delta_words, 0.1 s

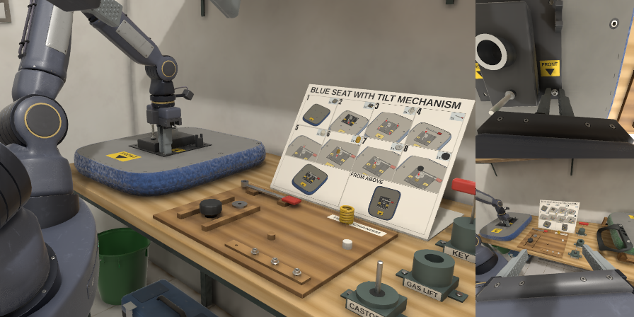R -61 -24 375, 43 41 80, 89 -5 -45, 110. L -204 306 1168, 0 100 0, 64 0 -77, 14. Base. Camera 391, 0 28 96, 100 0 0

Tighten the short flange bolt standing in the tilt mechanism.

R right 0 L up 1 near 1 ccw 28
